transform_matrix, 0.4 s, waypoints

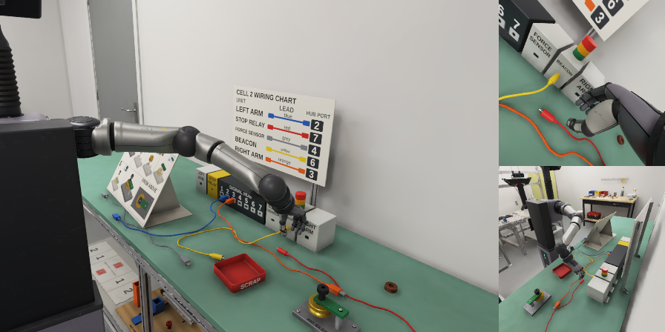R -258 -645 92, 7 -4 -100, 9 -100 5, 26, tips 12 20 104, 18 59 105, 4 59 105, -11 59 102. Base. Camera -904 -38 585, 78 -54 -32, -56 -83 4
matrix: 0.994 0.088 0.066 -0.258 0.090 -0.995 -0.042 -0.645 0.062 0.048 -0.997 0.092; gripper: 0.026; thumb: 0.012 0.020 0.104; index: 0.018 0.059 0.105; middle: 0.004 0.059 0.105; ring: -0.011 0.059 0.102
base: 0.000 0.000 0.000

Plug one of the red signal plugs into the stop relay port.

matrix: 0.980 0.166 0.111 -0.241 0.165 -0.986 0.019 -0.644 0.113 0.000 -0.994 0.015; thumb: 0.013 0.020 0.104
